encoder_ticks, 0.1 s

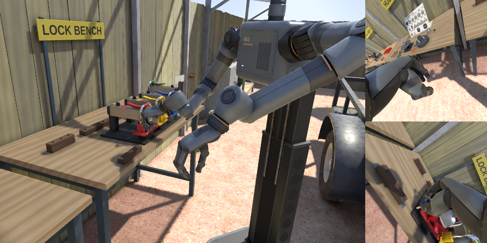R joints 7 34 -43 104 -24 -92 73, 501 -275 988, 0 -41 -91, 84 -49 22, 0, tips 16 40 123, 24 56 124, 6 56 126, -13 50 121. L joints 64 88 -97 117 35 -29 70, 557 298 1071, -1 0 -100, -99 17 1, 24, tips 17 -27 124, 25 -67 125, 6 -67 125, -14 -67 121. Torso joints 862. Base. Camera 867 882 1437, -40 -85 -33, -91 42 3
2124,2430,1556,3226,1770,1005,2878,0,16,40,123,24,56,124,6,56,126,-13,50,121,2771,3051,946,3377,2450,1715,2840,24,17,-27,124,25,-67,125,6,-67,125,-14,-67,121,862,0,0,2048

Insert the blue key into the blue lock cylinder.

2037,2526,1499,3292,1665,1026,2876,0,21,71,108,23,40,116,6,42,118,-13,50,121,2770,3050,946,3377,2448,1714,2841,24,17,-27,124,26,-68,125,6,-67,125,-15,-67,121,863,0,0,2048
